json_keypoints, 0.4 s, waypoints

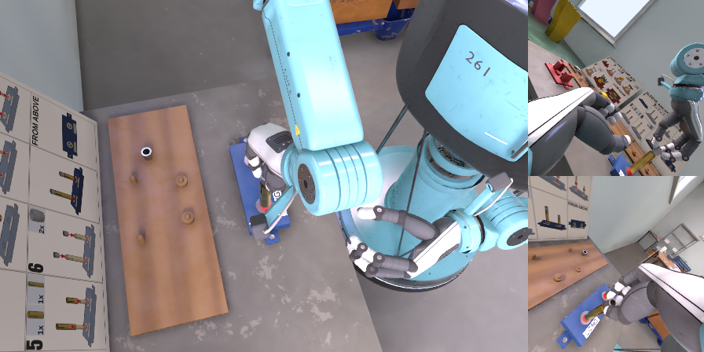R 507 -138 137, -1 -5 -100, -29 -96 5, 11, tips 16 34 124, 24 60 126, 6 60 125. L 459 9 123, 43 -90 0, -90 -43 0, 31, tips 15 -23 124, 21 -70 125, 4 -70 125. Base. Camera 722 67 720, -32 -32 -89, -74 68 3
{"right": {"points": [508.6, -131.9, 256.5, 511.3, -122.7, 135.9, 502.3, -152.6, 137.5], "thumb": [15.5, 33.7, 124.3], "index": [24.1, 59.8, 125.9], "middle": [5.8, 60.1, 125.0]}, "left": {"points": [407.7, 117.7, 123.0, 435.6, -1.8, 122.7, 482.1, 20.1, 122.8], "thumb": [15.1, -23.4, 124.3], "index": [21.1, -69.7, 125.1], "middle": [4.1, -69.9, 125.2]}, "base": [0.0, 0.0, 0.000]}

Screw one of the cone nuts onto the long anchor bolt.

{"right": {"points": [505.5, -136.6, 253.2, 498.1, -118.2, 132.8, 513.2, -159.3, 133.6], "thumb": [15.4, 27.6, 124.4], "index": [24.0, 65.9, 125.8], "middle": [5.8, 67.0, 125.0]}, "left": {"points": [407.6, 117.7, 123.0, 435.4, -1.9, 122.7, 482.0, 20.1, 122.8], "thumb": [15.3, -24.2, 124.3], "index": [21.1, -69.3, 125.6], "middle": [4.2, -69.6, 125.4]}, "base": [0.0, -0.1, 0.000]}
